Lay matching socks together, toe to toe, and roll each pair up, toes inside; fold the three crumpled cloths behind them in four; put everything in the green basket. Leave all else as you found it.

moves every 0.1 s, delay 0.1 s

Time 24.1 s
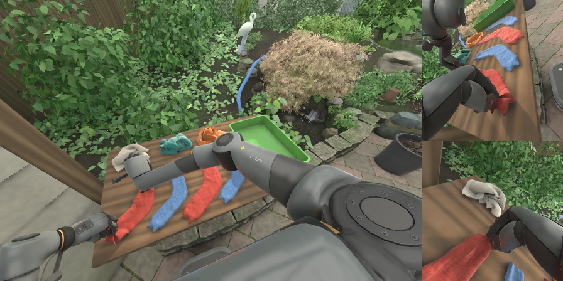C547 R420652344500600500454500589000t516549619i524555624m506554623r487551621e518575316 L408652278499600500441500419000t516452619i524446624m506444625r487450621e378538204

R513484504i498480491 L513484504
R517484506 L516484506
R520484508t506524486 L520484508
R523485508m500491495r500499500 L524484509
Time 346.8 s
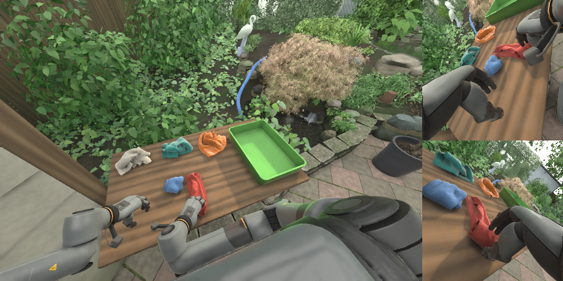C547 R483668304509597522538477590040t516518623i526575625m506575625r485575621e557616282 L432651292497600491465491407044t517484623i526423625m506423625r485423621e375549218

R500513499502500499500t500501500m500499500
R500511500502500499500
R500509500502500499500
R500505500
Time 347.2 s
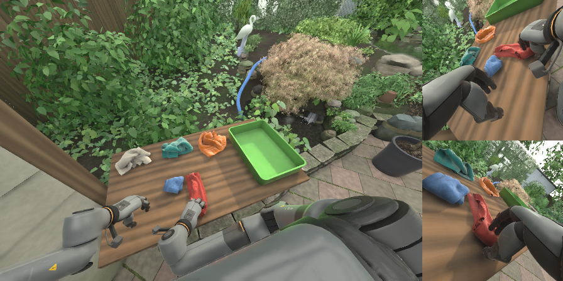C547 R483674304511596525538473589039t516519623i526575625m506575625r485575621e555617280 L432651292497600491465491407044t517484623i526423625m506423625r485423621e375549218

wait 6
Rm500500499
hold
R500501500500500500500r500496500
R501501501502500499500t501505500i500498500m500498500r501494500
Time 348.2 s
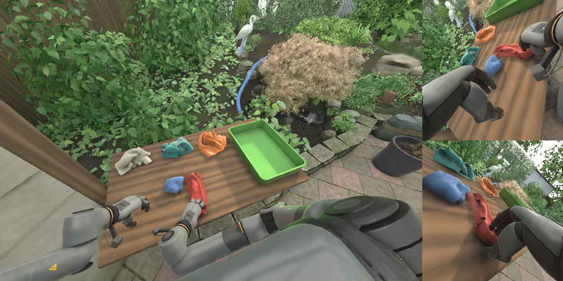C547 R483675304511596526537472588039t517519623i526575625m506575624r485575621e555617280 L432651292497600491465491407044t517484623i526423625m506423625r485423621e375549218

R501501502504500499500t500501500i500499500m500500501r500499500
R501501502505500498500t500504500i500495500m500496501r500497500
R501501502505500498500t500504500m500496500r500496500
R501501503504500498500i500496500m500495500
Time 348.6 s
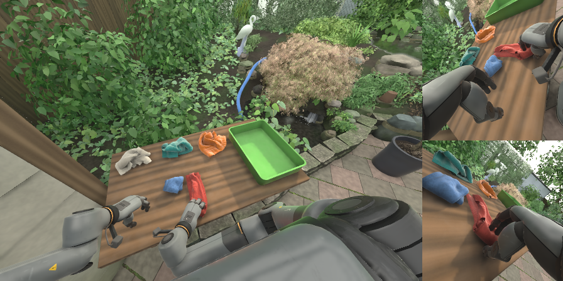C547 R483675305513594531537466587036t517521624i526573625m506574624r485572621e554617280 L432651292497600491465491407044t517484623i526423625m506423625r485423621e375549218

R501501503t500504500i500495500m500495500r500496500
R501500503498500501500t500504500m500496500e506502496
R502499503494500503500t500504500i500496500m500495500r500497500e511502495
R502498503490500504500t500503499i500499500m500499500r500496500
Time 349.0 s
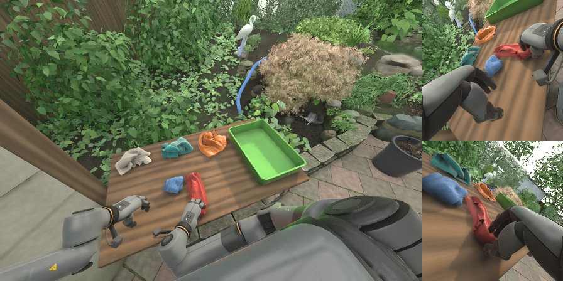C547 R484675306514593534536463586025t517526624i525568625m506568624r486567621e554617279 L432651292497600491465491407044t517484623i526423625m506423625r485423621e375549218

R502497503487500505500t501509498i500495499m500497500r500495500
R502498503486500506500t501516495i499491497m500495498
R502498504486500506500t501516495i499490497
R501498503486500506500t501512496i499492498m500496499r500498500
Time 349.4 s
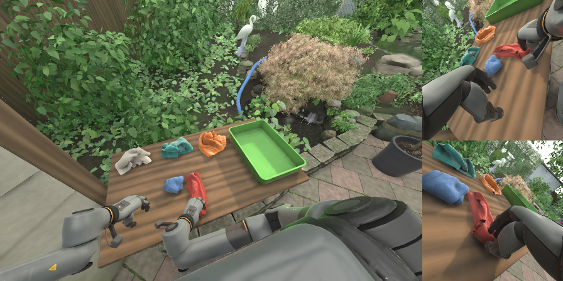C547 R484674307507598517538481590013t517534622i525564624m506565624r486562621e559617279 L432650292497600491465491407044t517484623i526423625m506423625r485423621e375549218

R501497503485500506500
R502497504484500507500m500497500
R501498504483500507500t502508497i499493498m500497499r500498500
R502498503484500506500m500496499r500498500e511497503
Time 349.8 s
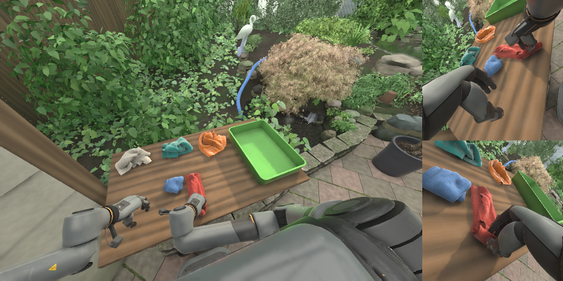C547 R484673308498600495539506592006t517539621i525561623m506562623r486560621e565616279 L432650292497600491465491407044t517484623i526423625m506423625r485423621e375549218

R501498502487500505500t502509497
R500499502491500504500
R500499501494500503500i499493498r500499500
Rt502510497
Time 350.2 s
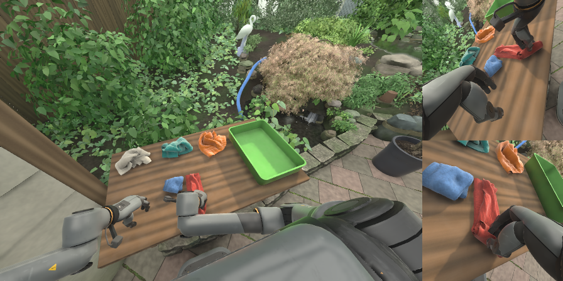C547 R484672308490596475538527589005t517539621i525560623m506561623r486559621e569615280 L432650292497600491465491407044t517484623i526423625m506423625r485423621e375549218

Rm500497499r500499500
Rr500499500
Rt502511496i499492498r500498500
Rm500497499
hold
Rm500496499
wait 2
Rt502512496r500499500
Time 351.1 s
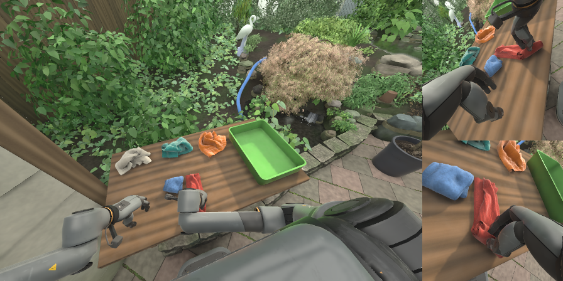C547 R484672308489596473537529588004t517539621i525559624m506559623r487556621e569615280 L432650292497600491465491407044t517484623i526423625m506423625r485423621e375549218

R501500501499499500500i499492497
R501499502496497502500
R501497504493495503500m500496499
R502495505490492503500
R502494507487490504500
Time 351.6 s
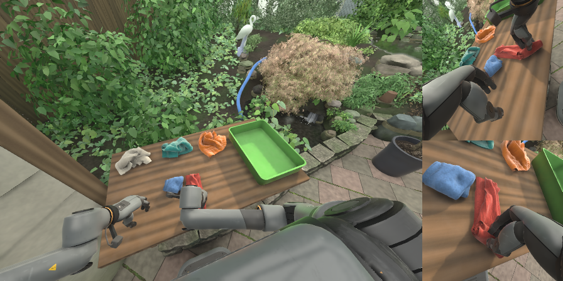C547 R485671309488594467533535588004t517539622i525559624m506559623r487556621e571614281 L432650292497600491465491407044t517484623i526423625m506423625r485423621e375549218

R501494508486489504500t502513496r500499500
R501494508485489504500
R502496508485489503500i499491498m500496499
R501498508486489502500t502513495i499491497
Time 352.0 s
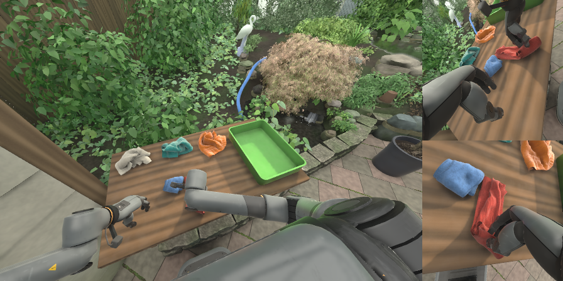C547 R485668311489584447517554582003t517539622i525559624m506559624r487555621e573612285 L432650292497600491465491407044t517484623i526423625m506423625r485423621e375549218

R501500508487489501500i499490497m500495499r500499500
R500501509488489501500t502514495r500498500
R500501510488489500500m500495498
R500502510488489499500i499490497
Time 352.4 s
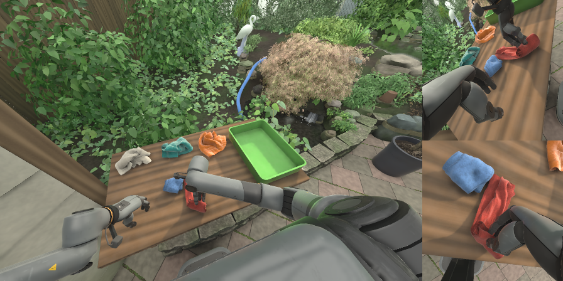C547 R486668314498571430502570571003t517539622i525558624m506558624r487554621e570610291 L432650292497600491465491407044t517484623i526423625m506423625r485423621e375549218

R500502510489489499500m500495498
R500502509490490499500
R500501508491492499500t502515494
R500501506493493499500i499490496m500495498r500499500
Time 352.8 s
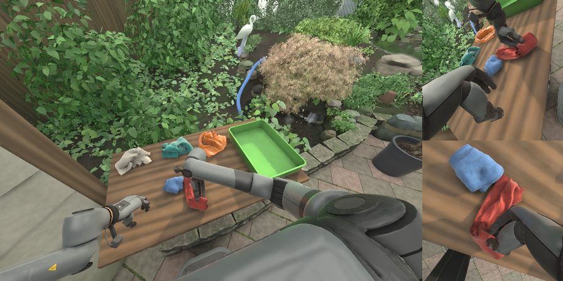C547 R487668318511558420493581558002t517539623i524558625m506558624r487553621e562607298 L432650292497600491465491407044t517484623i526423625m506423625r485423621e375549218

R500501504497496500500
hold
hold
hold
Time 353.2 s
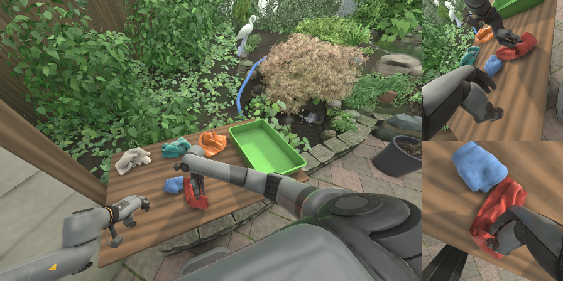C547 R487668319517553417490585552002t517539623i524558624m506557624r487553621e559606300 L432650292497600491465491407044t517484623i526423625m506423625r485423621e375549218

hold
hold
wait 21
R500502500502500500500
R500505500504500501500
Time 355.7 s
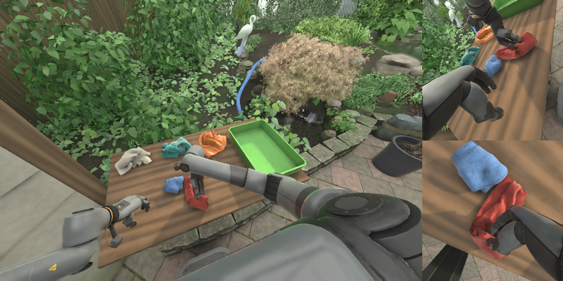C547 R487668319516553417490585552002t517539623i524558624m506557624r487552621e559606300 L432650292497600491465491407044t517484623i526423625m506423625r485423621e375549218

R500506500506500502500
R501505500508500502500e509500498
R500502500509500502500t501511497i499493498m500497499r500501500
R500500501509500502500t500501499i500499499m500501499r499506500
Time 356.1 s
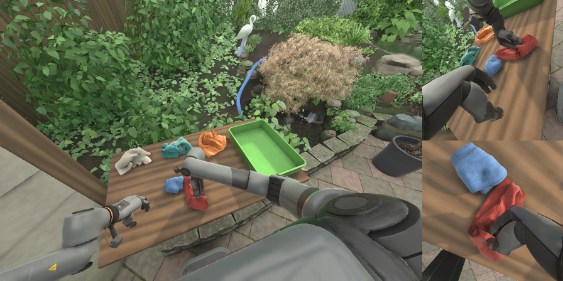C547 R486671320515561422488579560002t517539623i524558624m506557624r487552621e561606299 L432650292497600491465491407044t517484623i526423625m506423625r485423621e375549218

R500498502510500502500t500494501i500503500m500503500r499508499
R500498503511500502500
R499498502511500502500t500490501i501506500m500506501r499507500
R499498502511500502500t500494500i500503500m500503500r500504500
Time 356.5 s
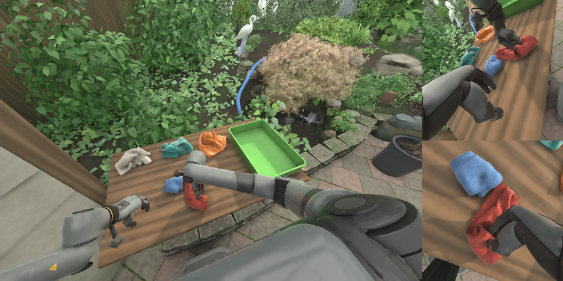C547 R486671321513572432486569571009t517535623i525560624m506560624r486559621e566607297 L432651292497600491465491407044t517484623i526423625m506423625r485423621e375549218

R500498502512500502500t500493500i501506500m500506500r499507500
R500499501513500503500t500499500i500502500m500502500r500503500
R500499500513500503500t500498500i500504500m500504500r500504500
R500500499513500503500t500498500r500502500
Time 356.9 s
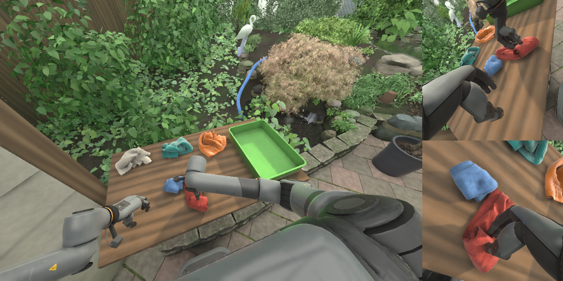C547 R486671322511584447484554582022t517527624i525565624m506565624r486566621e570607295 L432651292497600491465491407044t517484623i526423625m506423625r485423621e375549218

R501501499514500503500
R501501499515500503500i500502500m500502500r500502500
R500501499515500503500
R500501499515500503500t500499500
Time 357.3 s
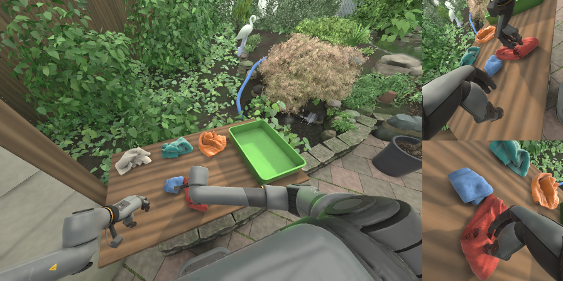C547 R486671323507594466482535592026t517526624i525568624m506568624r486568621e575608291 L432651292497600491465491407044t517484623i526423625m506423625r485423621e375549218

R501501498515500503500e509501493
R501501498515500503500
R501501498514501503500
R500501497514500503500t500501500i500501500r500499500
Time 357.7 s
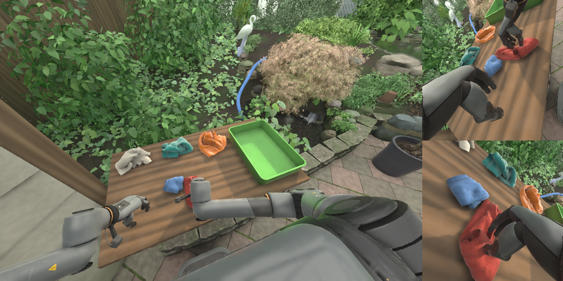C547 R486671323503599488480512597027t517525623i526569624m506569624r485569621e578608288 L432650292497600491465491407044t517484623i526423625m506423625r485423621e375549218

R500500497514500503500i500499500
R501500497513500503500m500499500
R501500498511500503500t500504499r500496500
R501501498509500502500t499500500r500500501
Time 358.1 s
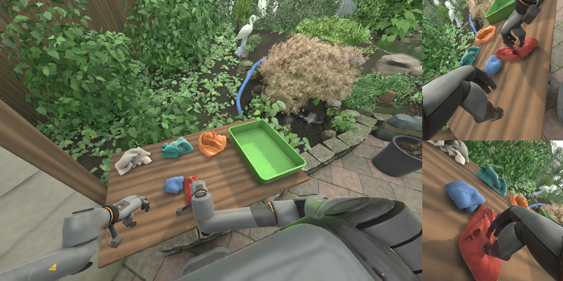C547 R486671323498600509481491598026t517526623i525568624m506569624r486568621e580610284 L432650292497600491465491407044t517484623i526423625m506423625r485423621e375549218

Rt500499500r500501500
hold
R500500500
hold
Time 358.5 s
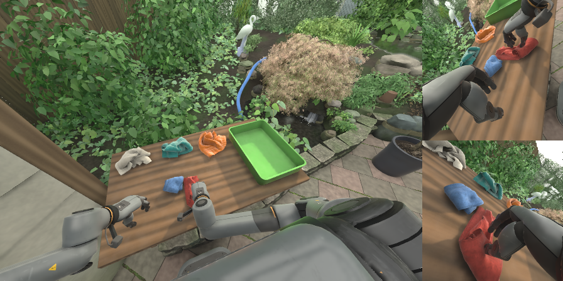C547 R486671322497599517481483597025t517526623i525568624m506568624r486568621e581610282 L432650292497600491465491407044t517484623i526423625m506423625r485423621e375549218

Rt500498500i500501500m500501500r500501500
R500497500e500498503
R500493500500501500500t500496501i500502500m500502500r500502500e500498503
R500489500e500499501
R500488499500501500500t500496501i500502500m500502500r500502500
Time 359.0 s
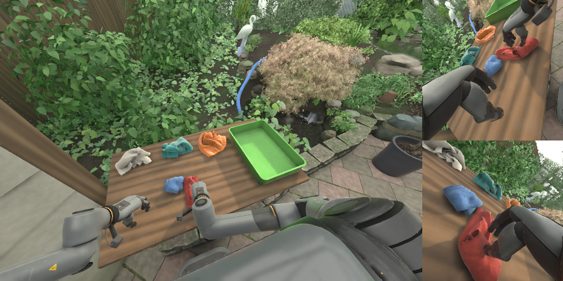C547 R486669322497599517482483597029t517523624i526569624m506569624r485570621e581610283 L432651292497600491465491407044t517484623i526423625m506423625r485423621e375549218

R499490499500502500500t500499500
R499493498500503500500t500499499i500502500m500503500r500502500
R499496493500505500500t500499499i500503500m500503500r500503500
R499499487500509500500r500502500
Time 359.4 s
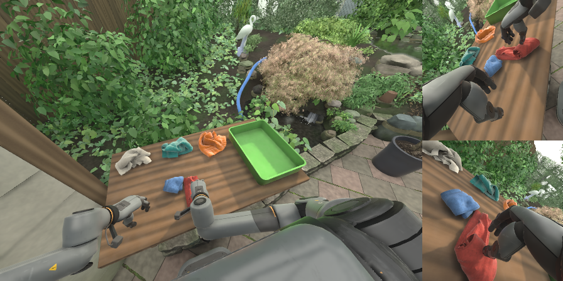C547 R486665321497599517485483597034t517521624i526571624m506572624r485572621e581610282 L432651292497600491465491407044t517484623i526423625m506423625r485423621e375549218

R499500481500512500500t500497500i500504500m500504500r500504500
R499500478499513500500e485511485
R499501481499511499500t500495500i500505500m500505500r500505500
R500501486500509499500m500503500
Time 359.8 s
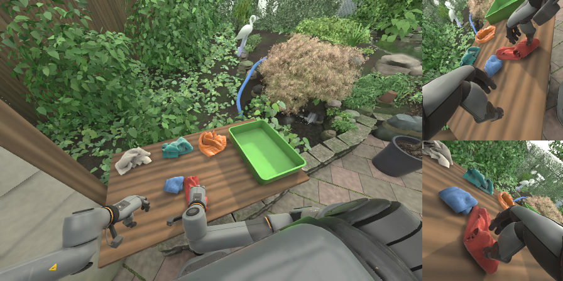C547 R485665313500599516502484599040t517519623i526575624m506576624r485576621e576614277 L432650292497600491465491407044t517484623i526423625m506423625r485423621e375549218

R500503492
R500505496501501500500
R500507498503500500500
R500508498504500500500
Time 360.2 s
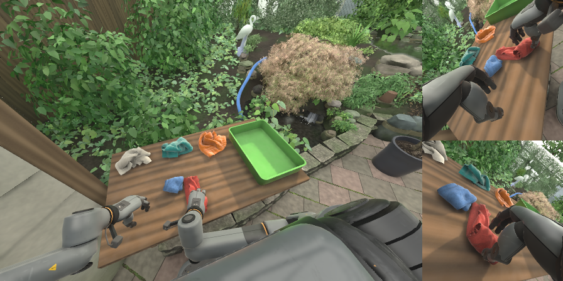C547 R485667310501598517508483598046t517515623i526578624m506578624r485579621e573616273 L432650292497600491465491407044t517484623i526423625m506423625r485423621e375549218

R500510498504500500500
R500511499505500500500
R500511499505500500500
R500511499505500499500
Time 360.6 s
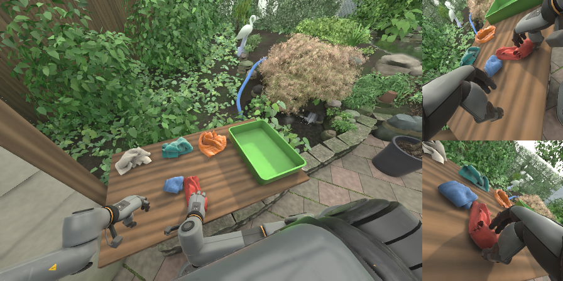C547 R485671309502597524508475597046t517515623i526578624m506578624r485579621e572616272 L432650292497600491465491407044t517484623i526423625m506423625r485423621e375549218

R500509499504500499500
R500507499503500500500
Ri500499500
R501502500
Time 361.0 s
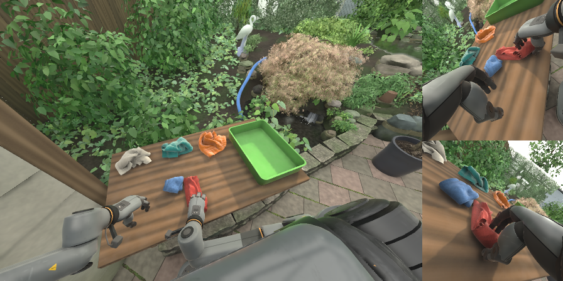C547 R485675309503595530508470595047t517515623i526579624m506578624r485579621e570617272 L432650292497600491465491407044t517484623i526423625m506423625r485423621e375549218

hold
hold
R500500500
R500500500501500500500t500503500i500497500m500497500r500497500
R500500501503500500500t501505500i500498500m500499500r501494500
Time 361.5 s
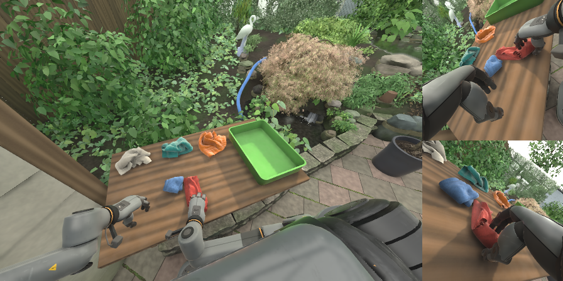C547 R485675309502595530508470595047t517515623i526578624m506578624r485579621e570617272 L432650292497600491465491407044t517484623i526423625m506423625r485423621e375549218

R500500502504500500500t500501500i500499500r500499500
R500500503506500499500t500504500i500496500m500496500r500496500
R500501503507500499500t500503500i500497500m500499500r500496500
R500501502507500500500t500500501i500499500r500499500
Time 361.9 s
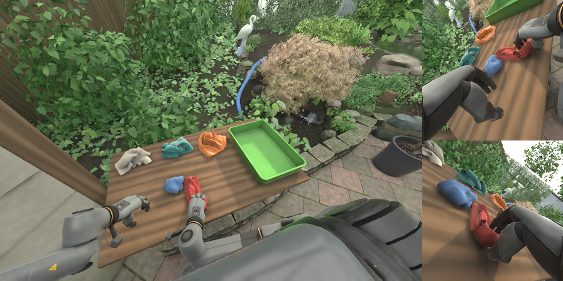C547 R485675311503593537508463592040t517519623i526575624m506575624r485575621e569617272 L432650292497600491465491407044t517484623i526423625m506423625r485423621e375549218

R500501502506500500500t500504500i500496500m500496500r500496500
R501501503504500500500r500495500e497499505
R501501504t500505500
R501500504499500500500t500504500i500496500m500495500r500496500
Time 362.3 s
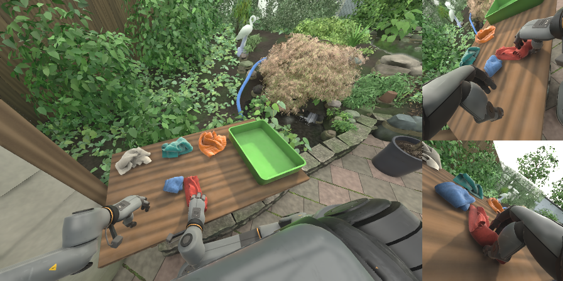C547 R486675312503590544507456589033t517522623i526571624m506572624r485569621e568617273 L432651292497600491465491407044t517484623i526423625m506423625r485423621e375549218

R500499502496500500500t500504500i500496500r500496500
R500498502492500500500t500504500i500496500m500495500
R500497502489500501500t500504500i500496500m500495500r500497500
R500497503488500501500t500505500i500495500m500495500
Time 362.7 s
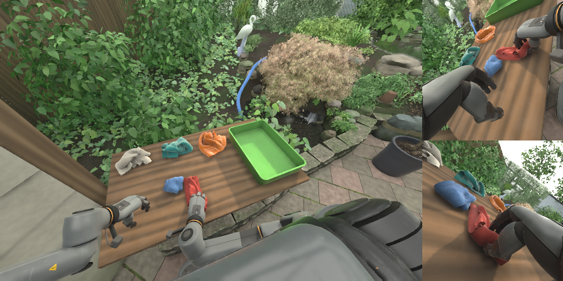C547 R486674313503593536508464593025t517526624i525568625m506567625r486565621e569617274 L432651292497600491465491407044t517484623i526423625m506423625r485423621e375549218

R501497503487500501500t500505500m500495500r500496500
R501496503485500501500t500506500i500495500m500495500
R500496503483500501500t500506500i499495500m500494500r500495500
R500496503482500501500t500507500i499494500
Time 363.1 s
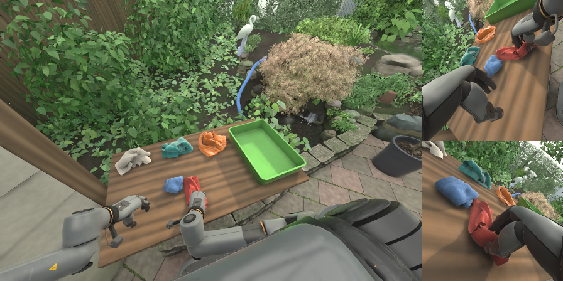C547 R486673313501599516508484598018t516529624i525564625m506563625r486562621e572616274 L432651292497600491465491407044t517484623i526423625m506423625r485423621e375549218

R500497503483500502500t500508499i499493499m500493499r500495500e503498505
R500497503486500501500t500504499i499493499m500493499r500495500
R500498502491500500500i499492499m500493499r500495500
R500499501496500500500m500493499r501494500
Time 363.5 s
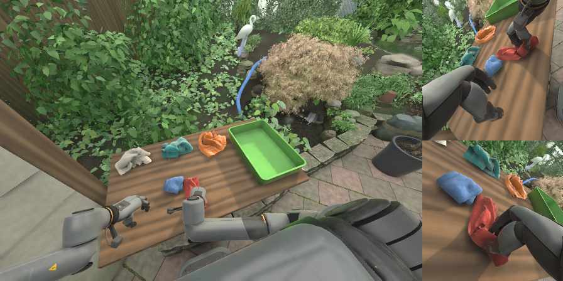C547 R486672314500600493508507599014t516528625i525559625m506558626r487556621e573615275 L432651292497600491465491407044t517484623i526423625m506423625r485423621e375549218

Ri499493499m500493499r501494500
Ri499492499m500493499r501494499
Rm500495499r500495499
Rt501514497i500495498m500496498
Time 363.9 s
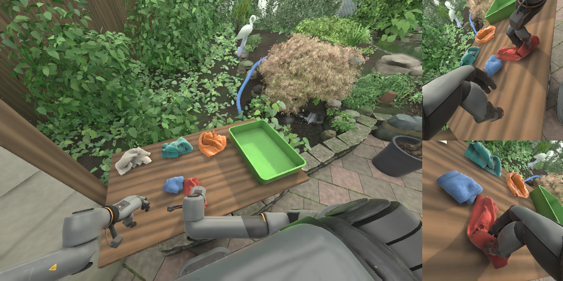C547 R486672314499600491508509599013t516525625i524555626m506554626r487550621e573615275 L432651292497600491465491407044t517484623i526423625m506423625r485423621e375549218

Rt502522495i499491496m500494497
Rt503529492i499488495m500492496
Rt503529491i499487495
R500500500499499500500
R500499502495498501500
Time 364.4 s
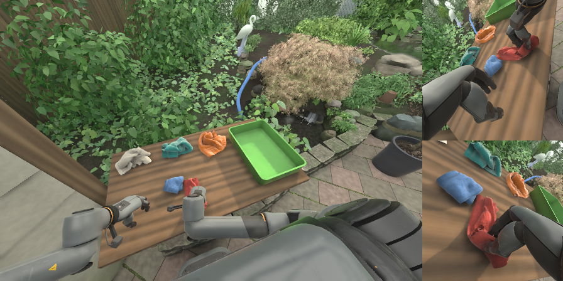C547 R486672314499600491508509599010t516527625i524554625m506554626r487549621e573615275 L432651292497600491465491407044t517484623i526423625m506423625r485423621e375549218

R500497504491497501500t503528491
R500497506487495500500
R499496507485494500500
R498496507485494500500
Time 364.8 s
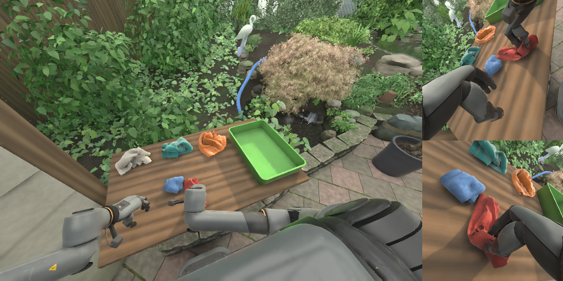C547 R486671315500598479503521598010t516527625i524554625m506554626r487549621e573615277 L432651292497600491465491407044t517484623i526423625m506423625r485423621e375549218

R498496507484494500500
R498497508484493499500i499487495
R498498508484493499500
R498499508485493498500e488494519
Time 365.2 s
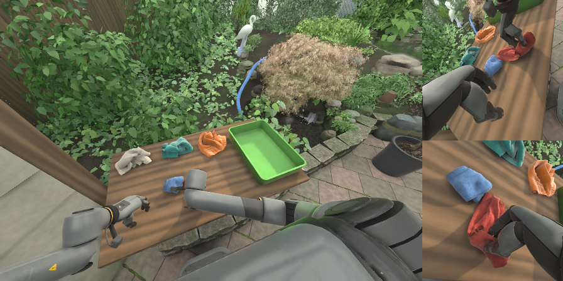C547 R485669317503590456495544590010t516527625i524554625m506553626r487549621e570613283 L432651292497600491465491407044t517484623i526423625m506423625r485423621e375549218

R497499509485492498500
R497500510485491498500
R496501509486491498500
R495502510487491497500
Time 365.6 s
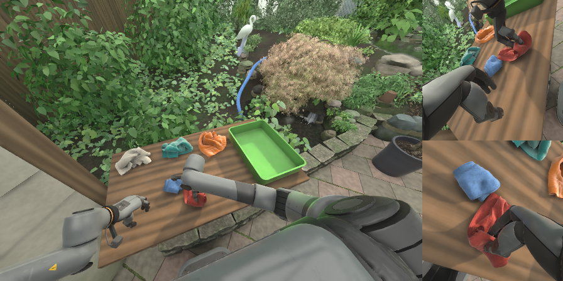C547 R484669320512577438486563576010t516527625i524553625m506553626r487549621e564611291 L432651292497600491465491407044t517484623i526423625m506423625r485423621e375549218

R495502510487491496500
R496502510487491496500
R496502509488492496500
R497501508491493497500
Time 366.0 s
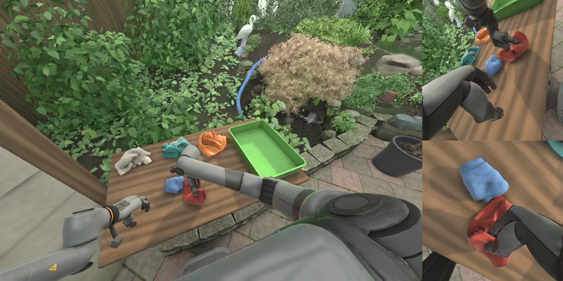C547 R483669324525563426480578559010t517527625i524553625m506553626r487549621e553607299 L432651292497600491465491407044t517484623i526423625m506423625r485423621e375549218

R497500506493494497500
hold
R500500501499499500500
hold
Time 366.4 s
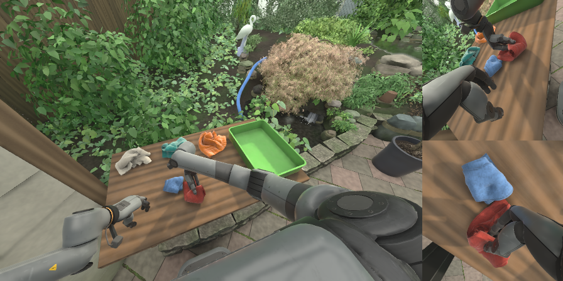C547 R482669326534553422479585549010t517527625i524553625m506553626r487549621e545604303 L432651292497600491465491407044t517484623i526423625m506423625r485423621e375549218

hold
hold
hold
hold
hold
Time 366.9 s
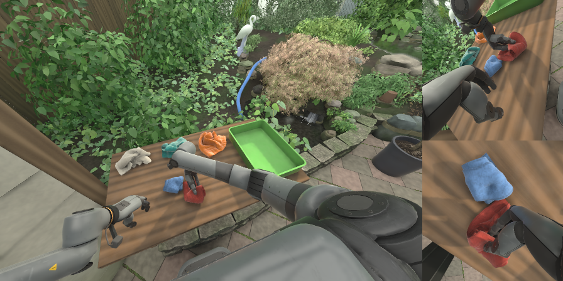C547 R482670326533553422479585549010t517527625i524553625m506553626r487549621e545604303 L432651292497600491465491407044t517484623i526423625m506423625r485423621e375549218

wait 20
R500501499501500501500
R500503499504500502500
R500503500506500502500
R501502500507500503500
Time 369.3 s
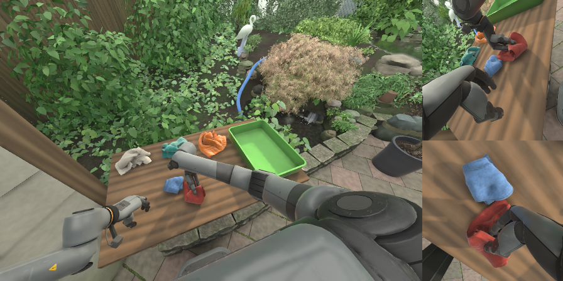C547 R482670326533556424478583551010t517527625i524553625m506553626r487549621e547604302 L432651292497600491465491407044t517484623i526423625m506423625r485423621e375549218

R500501500508500504500t502524493i499492496m500495497r500501500
R500499500509500504500t501516496i500498498m500500498r500505500
R499498502510500504500t500505498i501508499m500508499r499510500
R499498503511500505500t500509498i500503499m500503499r499507499
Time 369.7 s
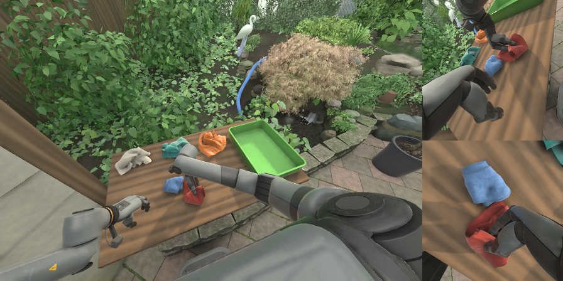C547 R482671327529567432474575561010t517528625i524555625m506555626r487551621e552606300 L432651292497600491465491407044t517484623i526423625m506423625r485423621e375549218

R499498503512500506500t500503498i501506499m500507499r499510499
R499498502512500506500t500504499m500503499r499506500
R499498502513500505500t500497499i501508499m500509499r499509500
R499498502512500505500t499499499i500504499m500504499r500503500
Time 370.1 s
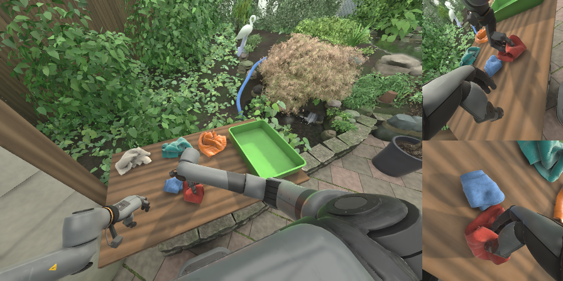C547 R481670329524580445468560573016t517531624i525564625m506563625r486562621e559608297 L432651292497600491465491407044t517484623i526423625m506423625r485423621e375549218

R500499501512500505500t499493499i501508499m500509499r499507500
R500500500512500505500i500503500m500502500r500503500
R501501500511500505500t500493500i500503501m500503501r500505500
R500501500511500505500i500501501r500503500
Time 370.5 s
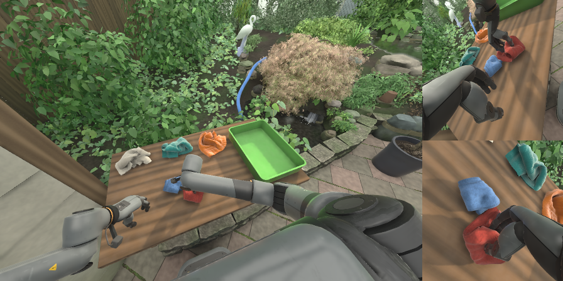C547 R480670330517590461464543583029t516526623i526571624m506571624r485569621e565609293 L432651292497600491465491407044t517484623i526423625m506423625r485423621e375549218

R500501500511501505500r500503500e513501493
R500501499511500505500t501498501i500501500m500501500r500503500
R500501499512500505500m500501500
R501501499512500505500r500501500
